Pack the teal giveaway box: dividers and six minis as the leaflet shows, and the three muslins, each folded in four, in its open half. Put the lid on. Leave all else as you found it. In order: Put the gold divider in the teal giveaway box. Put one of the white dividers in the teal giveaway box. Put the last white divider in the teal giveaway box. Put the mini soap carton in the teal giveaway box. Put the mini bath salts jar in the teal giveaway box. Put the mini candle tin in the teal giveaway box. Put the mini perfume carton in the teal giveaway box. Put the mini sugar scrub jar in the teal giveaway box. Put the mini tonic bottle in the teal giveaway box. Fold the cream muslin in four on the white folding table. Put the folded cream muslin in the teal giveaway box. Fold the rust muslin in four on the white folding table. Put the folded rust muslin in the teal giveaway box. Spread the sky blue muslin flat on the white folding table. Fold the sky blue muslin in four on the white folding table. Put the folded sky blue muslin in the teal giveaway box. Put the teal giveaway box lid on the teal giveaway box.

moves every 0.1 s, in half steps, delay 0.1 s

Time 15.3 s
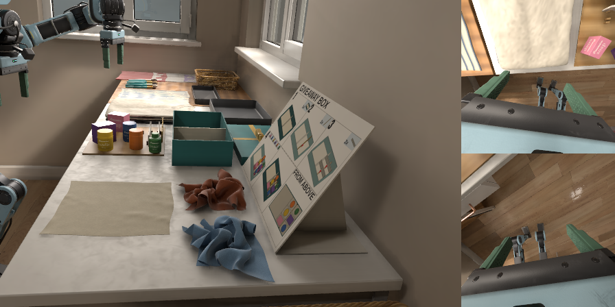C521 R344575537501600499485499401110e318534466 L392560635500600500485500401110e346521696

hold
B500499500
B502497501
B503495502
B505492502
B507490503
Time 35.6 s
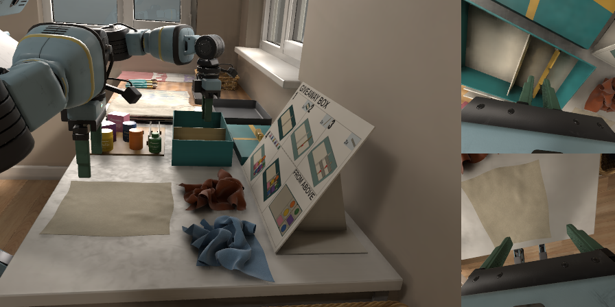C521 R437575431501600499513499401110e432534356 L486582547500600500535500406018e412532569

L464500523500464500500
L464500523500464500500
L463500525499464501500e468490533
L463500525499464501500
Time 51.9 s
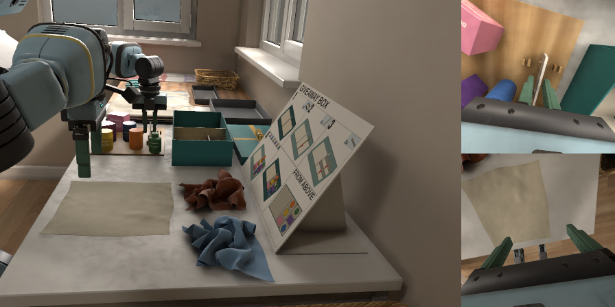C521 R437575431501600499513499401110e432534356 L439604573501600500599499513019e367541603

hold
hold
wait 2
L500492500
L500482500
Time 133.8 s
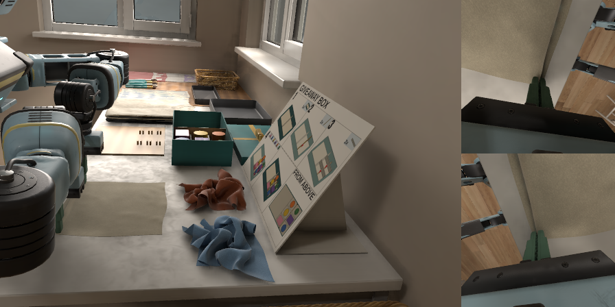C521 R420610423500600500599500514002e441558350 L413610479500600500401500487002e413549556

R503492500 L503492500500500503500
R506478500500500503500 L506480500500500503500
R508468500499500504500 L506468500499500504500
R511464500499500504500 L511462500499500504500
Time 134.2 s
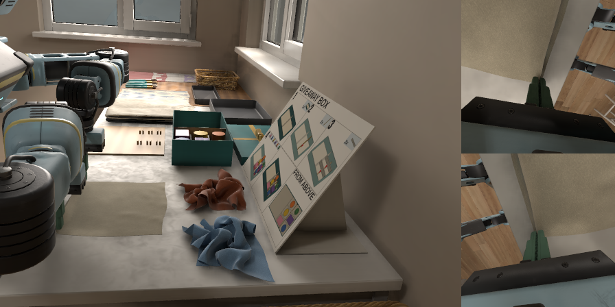C521 R421607423499600500599501514002e441557349 L413607479499600500401499487002e413548557

R516464502500500506500 L516464502500500506500
R523466500500500506500 L521466502500500506500
R525468501500500506500 L525470503500500506500
R527472502499500504500 L528472503
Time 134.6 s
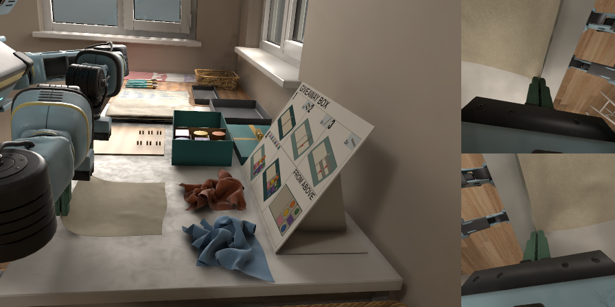C521 R424600424495600500599505514002e442552349 L416600479495600499401495487002e412544557

R531476503499500504500 L531476503500500503500
R534480504499500504500 L534478504500500506500
R535484502499500504500 L537482504500500506500
R537486504499500504500e500488500 L538486505499500504500e504490496
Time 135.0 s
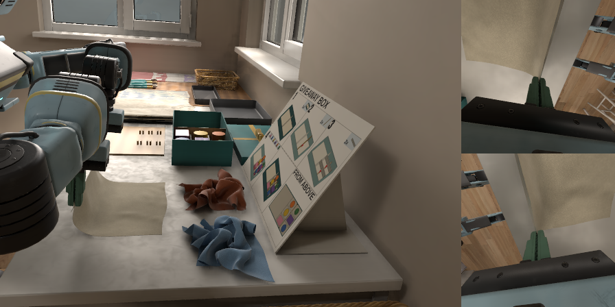C521 R431594424491600499599509513002e442550349 L424594480491600499401491487002e412542557

R538490505500500506500 L538490505499500504500
R537494504 L535494505500500503500
R535498502500500503500 L534498504500500503500
R527498502 L528500503500500503500
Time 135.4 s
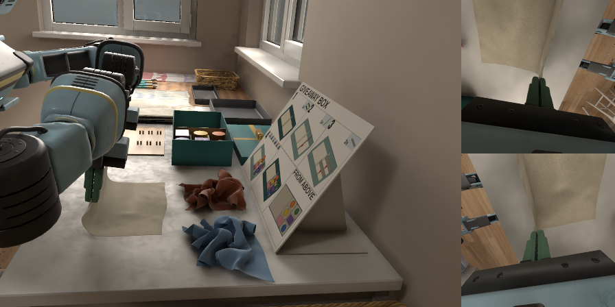C521 R439592425488599498598512513002e442549350 L432592481488599498402488487002e413541556

R518498502499500501500 L517500503
L507500502
hold
hold
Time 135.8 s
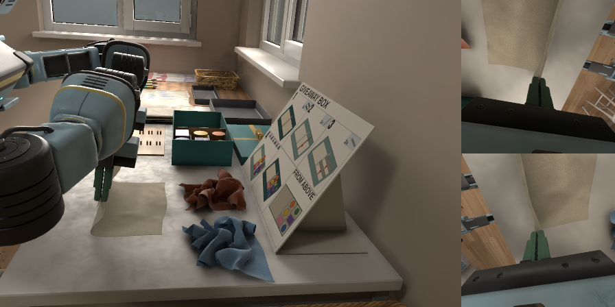C521 R442592426487599498598513513002e442549351 L435592481487599498402487487002e414542555

hold
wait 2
R506500500500500503500 L504500501500500503500
R513500502 L511500500501500504500
R521502502500500506500 L521500502501500507500
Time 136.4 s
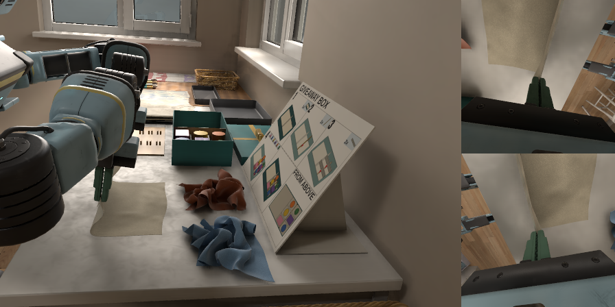C521 R443592426486599498598514513002e442549351 L435592481487599498402486487002e414542555

R530504502500500508500 L530502502500500508500
R534508504500500511500 L534508504498500510500
R534514504498500510500 L535512505498500510500
R532518502498500510500 L534518504500500511500
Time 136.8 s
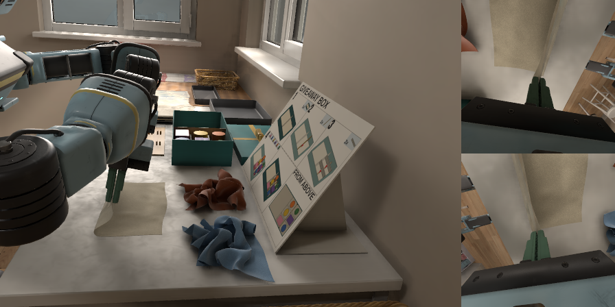C521 R449592426481598498597520513002e443550353 L441592482480598497403480487002e416543552

R531522503498500510500 L531522503501500510500
R530526502498500510500 L528526501500500508500e513508479
R527528502498500510500 L527528502498500510500
R521530502498500510500 L523530500498500510500
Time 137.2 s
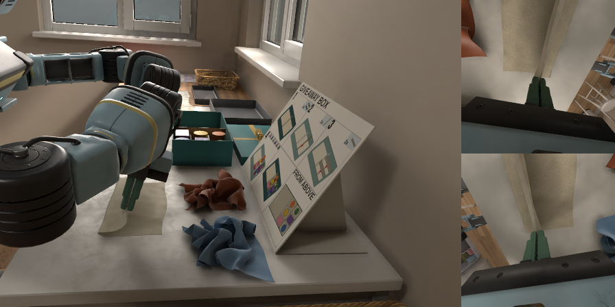C521 R455596427474596497596526513002e444553357 L447596482474596497404473487002e419546548

R518534502498500510500 L518534502498500510500
R513534502498502510500 L514534500498500510500
R508532500500500508500e503512511 L508532500498500510500
R506526500500500506500 L504524499498500507500
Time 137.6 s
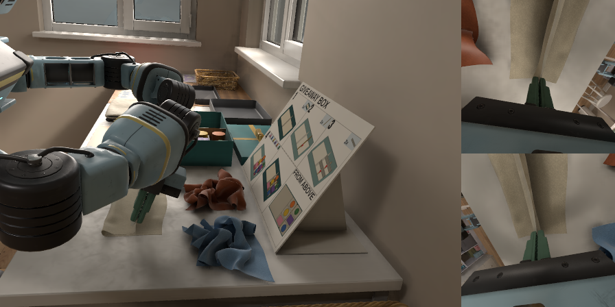C521 R459603427466594495593534513002e445557361 L451603483466594496407466488002e421550545

R503516500500500506500 L501516499
R500508500500500503500 L503508500501500501500
R500502500
L500500500
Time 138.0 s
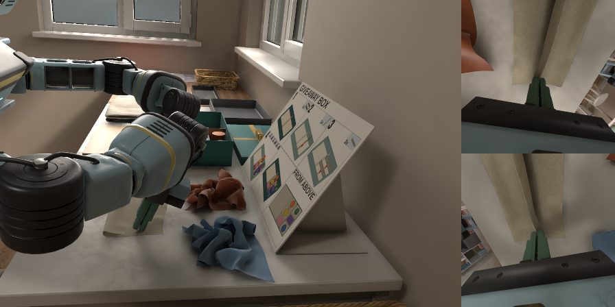C521 R460608427462592495591539512002e445559362 L453607482462592495408462488002e422553543

hold
hold
R500498500500500500520 L500498500500500500520
R500496500 L500496500
hold
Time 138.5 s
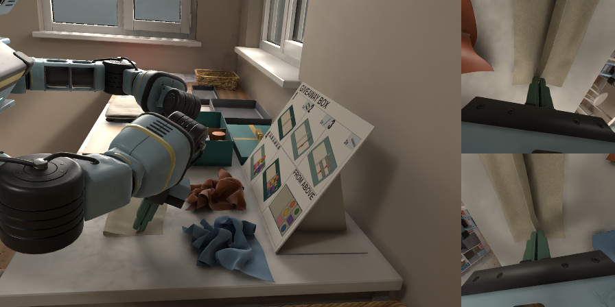C521 R460608427462592495592538512006e445559362 L453607482462592496409462488006e422553543

hold
hold
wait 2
R504502501500500497500 L503500500499500496500
R508502500502500490500 L508502500500498492500
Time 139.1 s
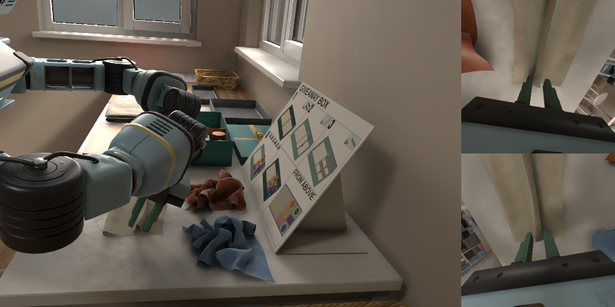C521 R460607427462592495592538512022e445559362 L453607482462592496409462488022e422553543

R516502502502500482500 L517502503502498482500
R524502502503500475500 L523502503502500473500
R531502503503500469500 L528500503503500469500
R534500504505500468500 L534500504503500469500e494482511
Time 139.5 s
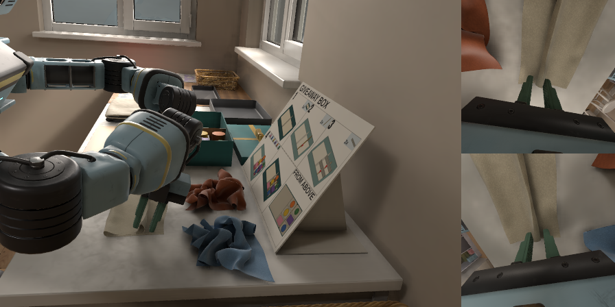C521 R463608428473596497595527513022e445558360 L456607483474596496404473487022e421552545

R535496505503500472500 L537498504503500472500
R535492505503500477500 L535492505503500477500
R531486503502500482500 L531484503502500482500
R524476502502500487500 L525476503502500487500
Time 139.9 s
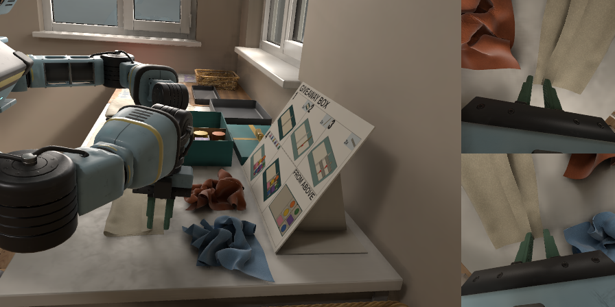C521 R471607429494600499599506514022e444556358 L463607484494600499401493486022e420549547

R513460502e503472503 L513460502502500493500
R501446499500500497500 L501446501500500497500
R486442491 L483442505
R471444484 L469442508e484466521
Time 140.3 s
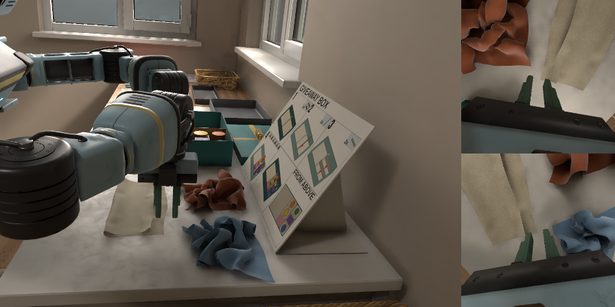C521 R474599429500600500599500514022e445551358 L466599484500600500401500486022e419545547

R461446477 L456448512
R455452474 L450454515
R465466478 L460468513
R478480485 L474478508
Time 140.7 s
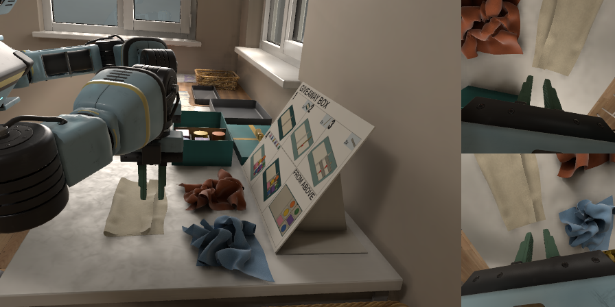C521 R466588425501600500599499514022e443546352 L458587487500600500401500486022e415539552

R490492493 L489490503
hold
hold
hold
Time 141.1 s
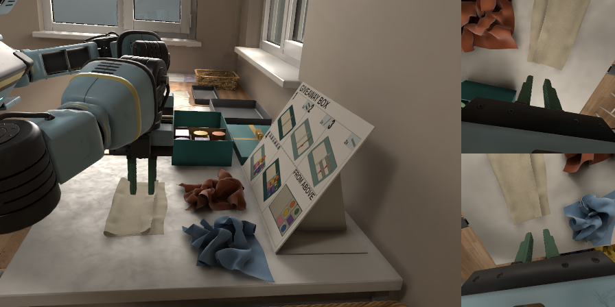C521 R463585422500600500599500513022e442545350 L454584488500600500401500486022e414537554

hold
R497508506 L499510496
R496520513500500497496 L497520489500500497496
R491538522 L499538479501500496500
R487552529500500494496 L498552469502500493496
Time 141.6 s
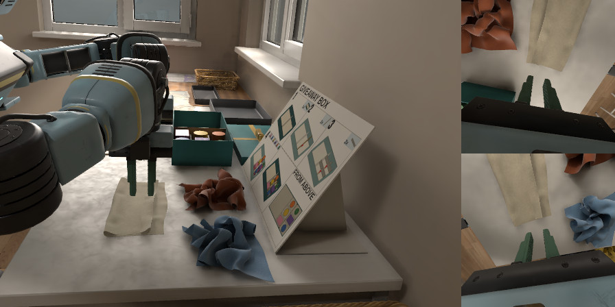C521 R463587424501600500599499514018e442545351 L454587487501600500401501486018e414538554

R484562532502500493500e507524516 L496564465502500493500e515522480
R484564532502500493500 L495564466502500493500e515520480
R490554524500500494500 L495556474500500494500
R493544515 L499546484
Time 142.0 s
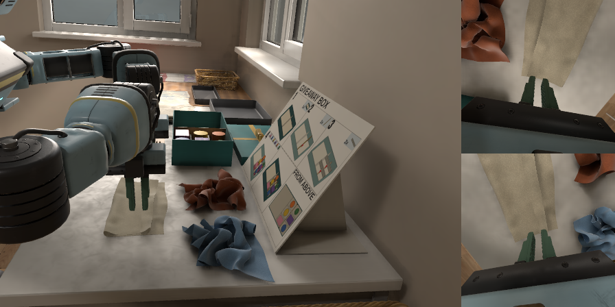C521 R460598429505600501599495514014e444551354 L454597481505600501401505486014e418543550

R497536506 L500536494
R499530501 L499530499
R500522500 L500522500
R500516500 L500516500
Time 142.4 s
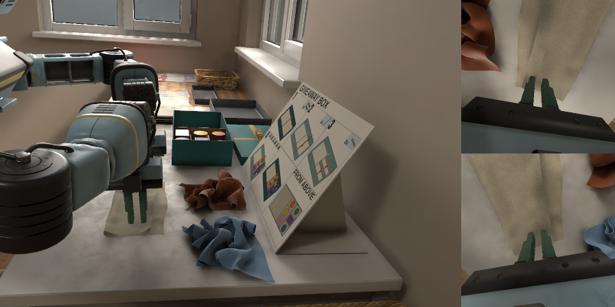C521 R459607432506600501599494514014e444555356 L453607478507600501401507486014e418548549

R500510500 L500508500
L500504500500502500497
R500504500500502500497
L500504500500500500500
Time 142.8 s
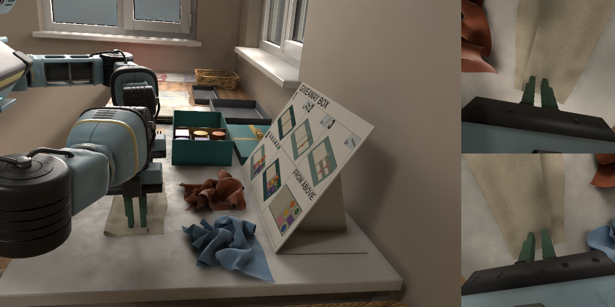C521 R459609432507600501599493514014e444556356 L453609478507600501401507487011e419549548

hold
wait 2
L501504501500500500503
L501504501500500500503
R503504500501500499503
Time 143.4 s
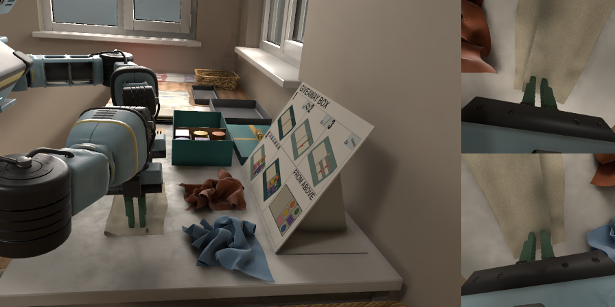C521 R459609432507600500599493513011e444556356 L453609478507600501401507487011e419549548

L500504500500500500497
R500504500
R500504500500500500497
hold
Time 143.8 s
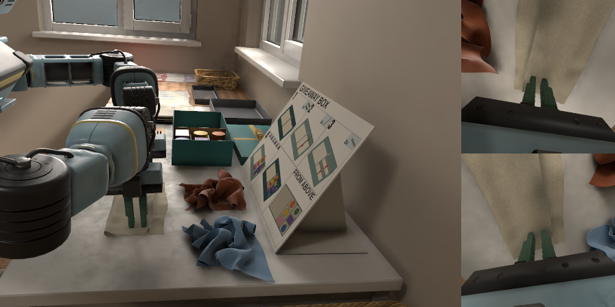C521 R459609432507600501599493513014e444556356 L453609478507600501401507487010e419549549

R503504500 L503504500
R507504502500500503500 L507504502
R510504502500500503511 L510504502500500503511
R511502500 L513504502
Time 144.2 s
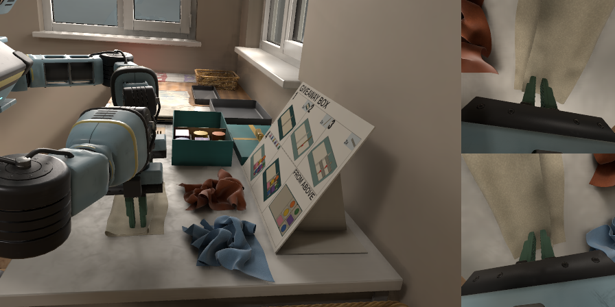C521 R459609432506600501599493513011e444556356 L454609478507600501401507487011e419549548

R511502500500500503516 L513504502500500503515
R511504500 L511504503
R511504503500500503509 L510504502500500503509
R513504502 L511504503
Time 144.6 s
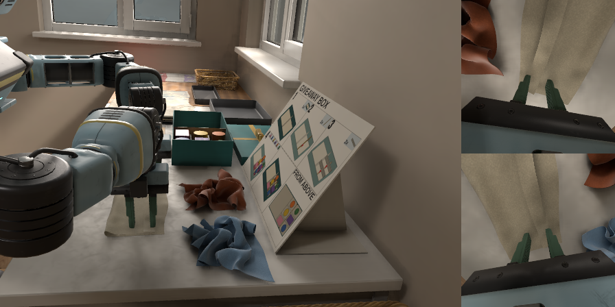C521 R461609432505600501599495513031e444556357 L456609478505600501401505487031e419549547

R510504502499498501509 L511504503500500500508
R511502500 L513504502500500500500
R510502502500500503509 L511504500500500503509
R513502502 L513504502
